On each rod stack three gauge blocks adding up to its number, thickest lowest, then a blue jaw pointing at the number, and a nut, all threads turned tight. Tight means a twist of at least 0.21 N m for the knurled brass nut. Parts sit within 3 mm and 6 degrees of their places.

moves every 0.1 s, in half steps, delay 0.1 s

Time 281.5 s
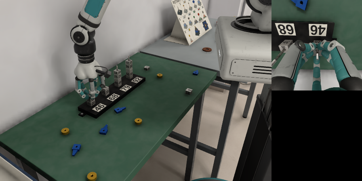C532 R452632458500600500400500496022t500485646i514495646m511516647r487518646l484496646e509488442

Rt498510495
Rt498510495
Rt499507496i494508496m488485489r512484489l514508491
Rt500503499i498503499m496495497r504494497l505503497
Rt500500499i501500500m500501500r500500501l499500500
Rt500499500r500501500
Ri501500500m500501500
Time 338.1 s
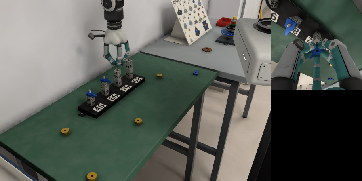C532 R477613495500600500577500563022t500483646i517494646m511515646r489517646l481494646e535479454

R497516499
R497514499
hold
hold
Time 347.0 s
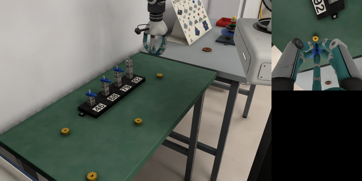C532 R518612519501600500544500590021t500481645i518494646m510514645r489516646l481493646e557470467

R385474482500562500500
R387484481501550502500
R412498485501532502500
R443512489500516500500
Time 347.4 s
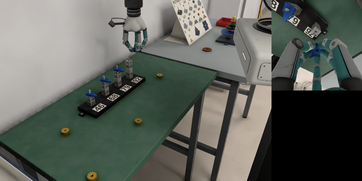C532 R494606515500600500577500564021t500481645i518494646m510514645r489516646l481493646e547473462

R473516495
R489510498
Rm490481487r512480486
hold
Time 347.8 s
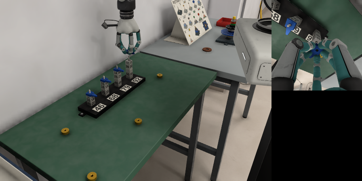C532 R489608514501600500580500560021t500481645i518494646m510514645r489516646l481493646e543477462

hold
R499508496
R501516496500498500500
R502520495
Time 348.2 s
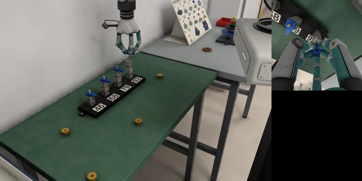C532 R490609514500600500580500561021t500481645i518494646m510514645r489516646l481493646e543477462

R501518496500498500500
R499516496
R497514499
R497510499
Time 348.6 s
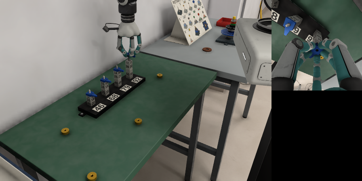C532 R490612513500600500579500562021t500481645i518494646m510514645r489516646l481493646e542478463

Ri478508486r511479486
hold
hold
R497516497
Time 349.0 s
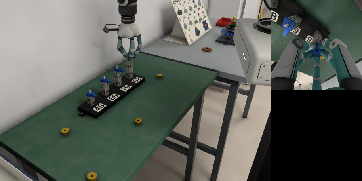C532 R490613513500600500579500562021t500481645i518494646m510514645r489516646l481493646e542479463

R496530499
R496530499
R497520499
R497510497
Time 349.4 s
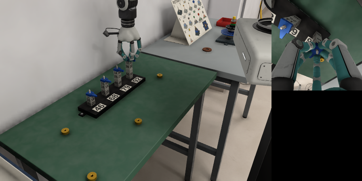C532 R490617513500600500579500562021t500481645i518494646m510514645r489516646l481493646e541481464

hold
hold
Rt500512494i483506490m493485491r508484490l515507491
Rt500504498i494502497m497495497r503494497l505503497
Rt500499500i501500500m500501500r500501500l499500500
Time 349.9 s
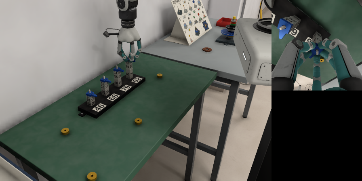C532 R490618513500600500579500562021t500481645i518494646m510514645r489516646l481493646e541482464

R497504499500498500500
Rt500499500m501500500r499500500
R497502497i500500499m501500500r499500500l499500500
R497484497t500497500i502499500m502502500r498502500l497499500
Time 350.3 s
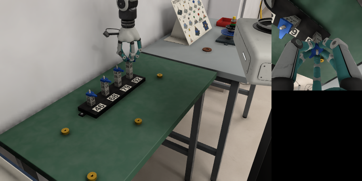C532 R490618513500600500578500562025t500479646i520494646m511516646r488518646l480492646e541482464

R495464493t500493500i507498500m505507500r495505500l493498500
R490452465500498500500i507497500m506507500r495506500l493499500
R485456429500494500500t500495500m504506500r496504500l495500500
R478476397500486500500i502499501l498500501
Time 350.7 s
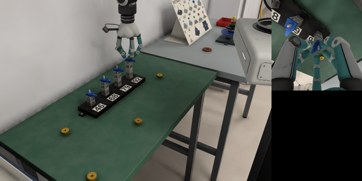C532 R490611511500600500578500563036t500474646i525492646m515521646r485521646l475491646e543477461

R474498380499478498500t500499501i501500501
R472512374499468498500m500500501
R472518376499460498500
R472520376500452500500
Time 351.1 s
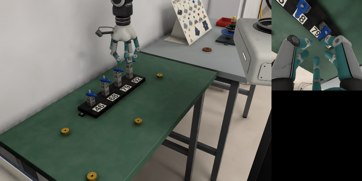C532 R485608486500600500567500575042t500472647i528491647m517524646r483523646l472491647e541470449

R472520376498446501500
R474520375497442499500
R474522375499438498500
R472524374500436500500
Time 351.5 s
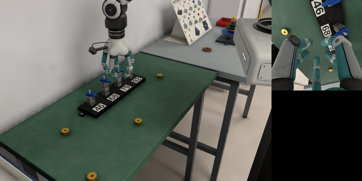C532 R481612460500600500533500594041t500472647i528491647m517523647r483523646l473491647e536469436

R472524374498434501500
R472526376498432501500
R473530378497434499500
R473530378497436499500
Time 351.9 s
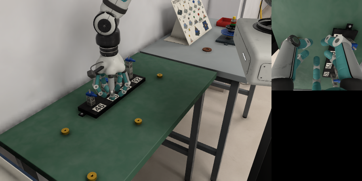C532 R476616432500600501484499599041t500472647i528491647m517523647r483523646l473491647e531472423

R473530378498438501500
R470532377498442501500
R473534378500448500500
R473536378500456500500
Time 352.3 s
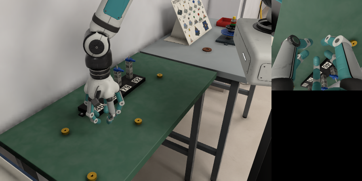C532 R471622406500600500441500581041t500472647i528491647m517523647r483523646l473491647e526479409

R473538378498462501500
R472540382497470499500
R477542394497480499500
R481544424498490501500
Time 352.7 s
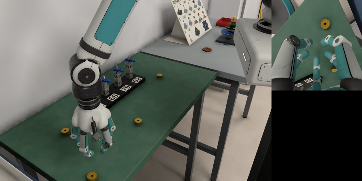C532 R466629380500600501420500560041t500472647i528491647m517523647r483523646l473491647e523489394

R487540458498496501500
R492524484
hold
hold
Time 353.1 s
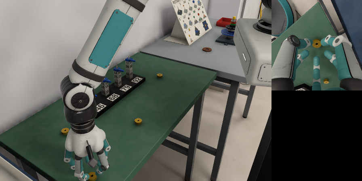C532 R464636369500600500417500556041t500472647i528491647m517523647r483523646l473491647e521497388

R497516497
R497530497
R497538497
R494536496
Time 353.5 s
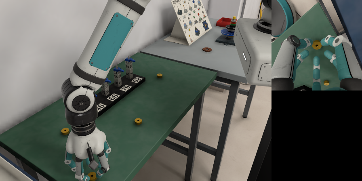C532 R465639369500600500417500556041t500472647i528491647m517523647r483523646l473491647e520499388

R495530498
R495522498
hold
hold
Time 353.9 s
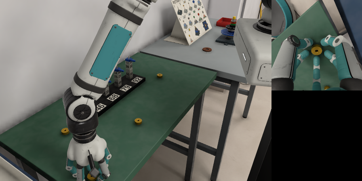C532 R464645369500600500417500556041t500472647i528491647m517523647r483523646l473491647e519503387

hold
hold
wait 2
R495506498
hold
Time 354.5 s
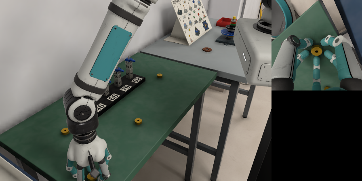C532 R464645369500600500417500556041t500472647i528491647m517523647r483523646l473491647e519503387

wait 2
Rt500504500i496501500m498496500r502498501l504501500
Rt500506500i495501500m497495500r503497501l505502500
Ri495501500m497495500r503496500l505502500
Rt500506500i495502500m496495500r504495500l505502500
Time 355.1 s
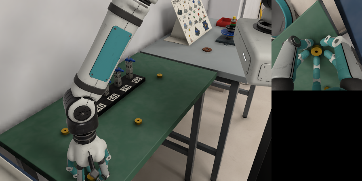C532 R464645369500600500417500556037t500475647i525492647m515521647r484522647l475492647e519504387

Rt500506500i495502500m496495500r504495500l505502500
Rt500506500i495502500m496495500r503495500l506502500
Ri494502499m496495499r504495499l506502499
Rt500501499i494502500m499499499r501499499l501500499
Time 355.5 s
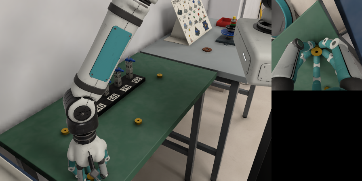C532 R464645369500600500417500556025t500480648i520494647m512516648r487518648l480493647e519504387

Rt500505497i495501498m496494497r504495497l506502497
Rt500511494i488504493m491488492r508488493l514505493
Rt500516491i482506488m487482487r512482488l521507488
Rt500513494i485505491m489485490r510485491l517506491
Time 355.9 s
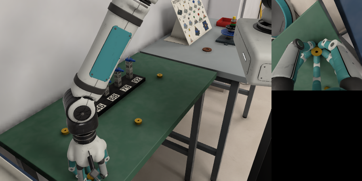C532 R464645369500600500417500556023t500481647i518494647m511516648r488517647l481494647e519504387

R495494498i486504492
R496478499
R493462517500480500500
R491452546502446499500
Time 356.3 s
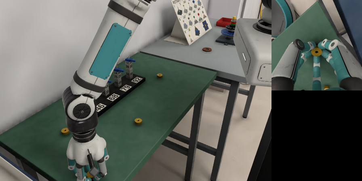C532 R464642369500600500417500556022t500482647i517495646m511515647r488517647l482494647e519501387

R486452569500422500500t500513493i485504491m489484490r510485490l517507490
R484462580500414500500t500515492i483504490m488483489r511483489l519507489
R485470582502414499500t500516491i481505488m487481487r513481487l521508487
R485474582502414499500t500517491i480505488m486480486l522508487
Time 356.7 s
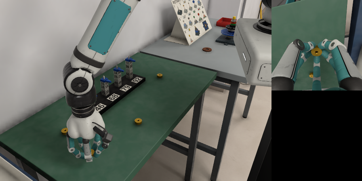C532 R462632382500600499400500509022t500482647i517495646m511515647r488516647l482494647e520492396

R485476582502414499500
R486478584502414499500r513480487
R484478585502414499500
R484480585502414499500
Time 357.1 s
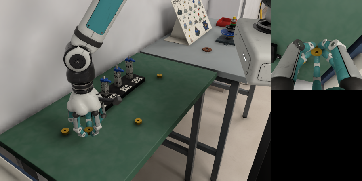C532 R460626401500600500415500447022t500482647i517495646m511515647r489516647l482494647e521487406

R484482585500414500500
R484482585500414500500
R484486586502414499500m487480486l521509486
R484488586502414499500
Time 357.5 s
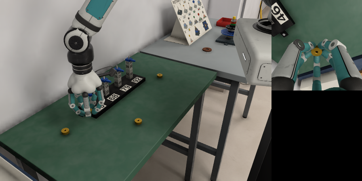C532 R457621420500600499463499407022t500482647i517495646m511515647r489516647l482494647e522484416

R486490586502414499500
R484490586502414499500
R484494586502414499500
R484498585500412500500
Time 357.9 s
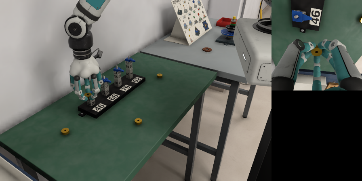C532 R454618439500600500527500404022t500482647i517495646m511515647r489516647l482494647e522485426

R486504579500412500500
R488510562500426500500
R491518539500446500500
R493516517503470501500
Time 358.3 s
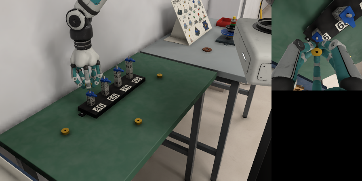C532 R452618456500600499577499437022t500482647i517495646m511515647r489516647l482494647e522488435

hold
R496504499500498500500t500513493i485503491m489485490r509483490l516507490
Rt500512494i486503492m489486491r508484491l515507491
hold
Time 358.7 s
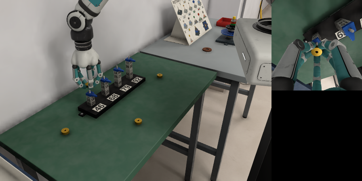C532 R451619458500600500585500448022t500482647i517495646m511515647r489516647l482494647e521490436

hold
R497508499
R496516499
R496522501
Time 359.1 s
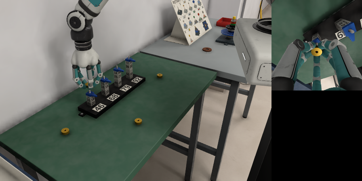C532 R451620458500600500585500448022t500482647i517494646m511515647r488516647l482494647e521490436

R496520499
R496516499
R497514499
R497510499
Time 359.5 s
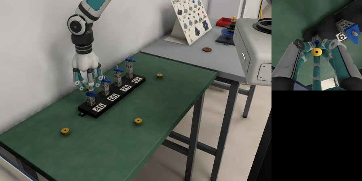C532 R451623458500600500585500448022t500482647i517494646m511515647r488516647l482494647e520493436

hold
hold
R497506499
R497510499
R496512499
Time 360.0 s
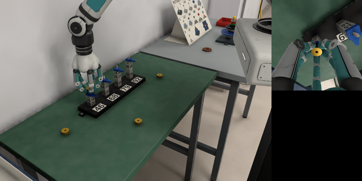C532 R451624459500600500585500448022t500482647i517494646m511515647r488516647l482494647e520493437

R495510498502504499500
R497508499502528499500t500513493i485503492m490484490r509483490l517507491
R497508499500558500500t500515492i483504490m488482488r510482488l518508489
R497508499500584500500t500516491i481505489m487481487r511480487l520509488
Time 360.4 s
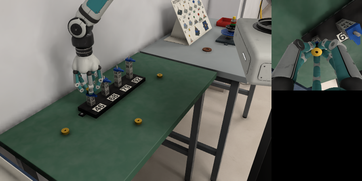C532 R451625458500600500581500441022t500482647i517494646m511515647r488516647l481494647e519494436

R497508499500600500500t500517491i480505488m486480486r512479486l521509487
R497508499499606498500
R497508499499606498500m486481486
R497508499500608500500
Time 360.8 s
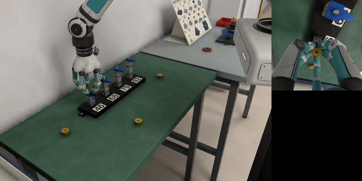C532 R451625458500600500525500403022t500482647i517494646m511515647r489516647l482494647e519494436

R497508499500608500500
R497508497500608500500
R497508497499608498500
R497508499499608498500
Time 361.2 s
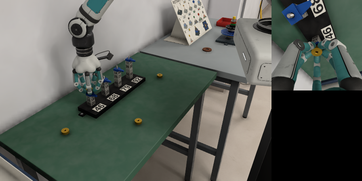C532 R451625458500600500448500414022t500482647i517494646m511515647r489516647l482495647e519494436

R496508499500606500500
R496508499500606500500i481506488r510478486l521508487
R495508498500608500500
R496508499499608498500
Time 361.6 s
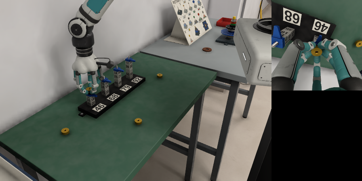C532 R451625458500600500403500476022t500482647i517494646m511515647r489516647l482494647e519494436

R496508499499608498500
R496508499500608500500
R496508499500606500500
R496508499500606500500
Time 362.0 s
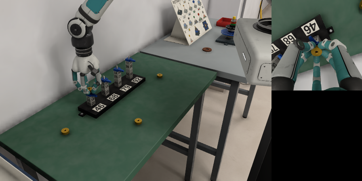C532 R451625458500600500415500553021t500482647i517495646m511515647r489516647l482494647e519494436

R496508499500608500500
R496506499500608500500
R496506499500608500500
R496508499500608500500
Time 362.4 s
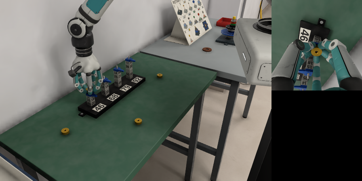C532 R451625458500600500478500598022t500482647i517495646m511515647r488516647l482494647e519494436

R496506499500606500500
R496506499500606500500
R496508499500608500500
R497506499500608500500
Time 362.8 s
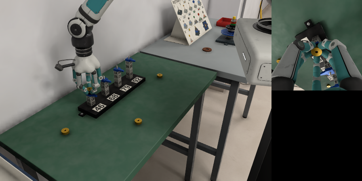C532 R451625458500600500554500584022t500482647i517495646m511515647r488516647l482494647e519494436

R497506499500606500500
R497506499500596500500
R497506499499582498500
R496506499499556498500
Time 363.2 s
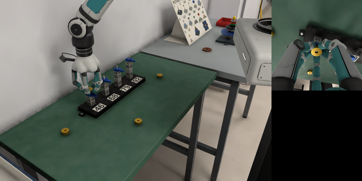C532 R451625458499600500597501522022t500482647i517495646m511515647r488516647l482494647e519494437

R496506499502524499500
Rt500517490i481504489r512480486l521509487
hold
Rt500516491i482504490m487482487r511480487l520509488
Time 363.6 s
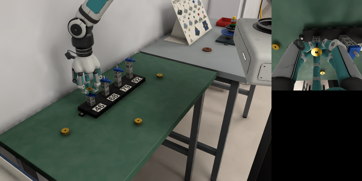C532 R451625458500600500600500497022t500482647i517495646m511515647r488516647l482494647e519494436

Rt500508496i491502496m493491495r505490495l510504495
Rt500499500i500501500m500499500r500499500l501500500
Ri501500500m501500500r499500500l499500500
R497508499500498500500t500499500m501500500
R497508499500480500500i501500499m500500499r500500499l500500499
R497506497500454500500t500499499i501499499m501501499r500501499l499500499
R497504497499428498500t500494499i505498499m503504499r498504499l496499499
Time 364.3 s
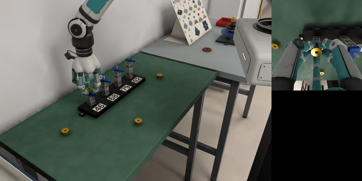C532 R451626458499600500600501503026t500480647i519494646m512517648r487517647l480493647e519494436

R495502498499408498500t500493499i506498500m504505499r497504499l495499499
R495504498500398500500t500495500i504498501m503503500r498503500l496499500
R497504499500396500500t500499500m501501500r499500500l499500500
R497502499500394500500t500501500i500500501r501499500
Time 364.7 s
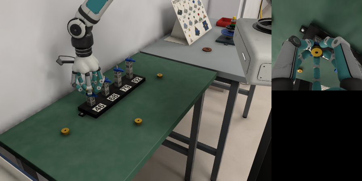C532 R451626458500600500579500562036t500474646i524493646m515521647r485521646l476492646e519494436

R497502497500394500500r501499500
R497504497500396500500t500501500
R497504499500396500500
R497502499500394500500
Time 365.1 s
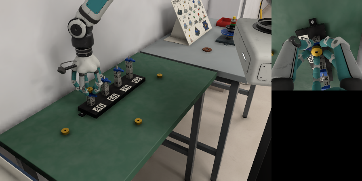C532 R451626458500600500512500599034t500475646i524492647m515520647r485520646l476492646e519494436

R497502499500394500500
R497504499500396500500
R496504499500396500500
R496504499502394499500
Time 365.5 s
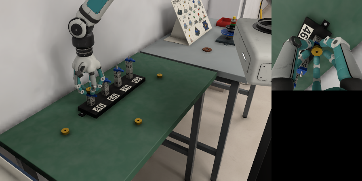C532 R451625458499600500438500579034t500475646i524492647m515520647r485520646l476492646e519494436

R497504499502394499500
R497504497499396498500
R497502499499396498500
R497504499500394500500
